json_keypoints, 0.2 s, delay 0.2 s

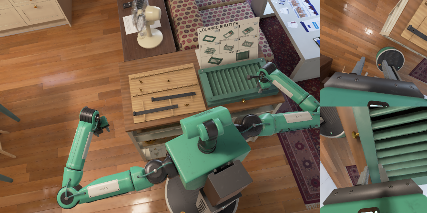R 318 -577 82, 0 -3 -100, 96 -29 0, 29. L 424 419 269, 0 0 -100, -1 -100 0, 52. Base. Camera -218 245 1504, 45 -12 -88, -43 -90 -10
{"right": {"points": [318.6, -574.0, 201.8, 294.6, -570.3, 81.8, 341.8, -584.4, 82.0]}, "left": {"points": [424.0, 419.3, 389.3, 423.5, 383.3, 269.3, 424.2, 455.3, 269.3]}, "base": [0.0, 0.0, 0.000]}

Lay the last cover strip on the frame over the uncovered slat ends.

{"right": {"points": [322.5, -577.0, 199.4, 311.5, -576.6, 79.5, 330.7, -582.3, 79.4]}, "left": {"points": [424.3, 419.7, 389.1, 423.8, 383.5, 269.2, 424.5, 455.6, 269.1]}}
